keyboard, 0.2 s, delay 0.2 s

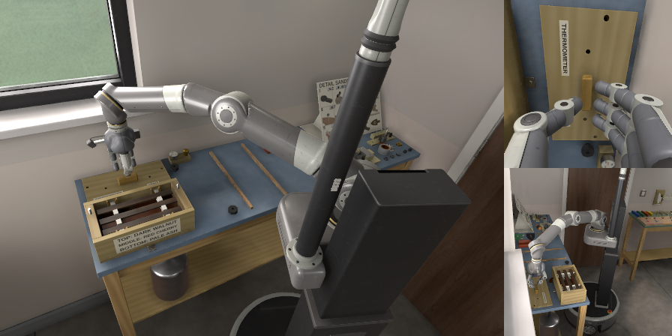R -379 781 894, -1 100 4, -50 -4 87, 17, tips 0 -21 176, 30 19 178, 0 19 178, -30 19 178. Base. Camera 866, 7 63 77, 99 -11 0

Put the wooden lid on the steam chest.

> d1 f12 z9 thumb 0 -6 -1 index 0 6 0 middle 0 6 0 ring 0 6 0
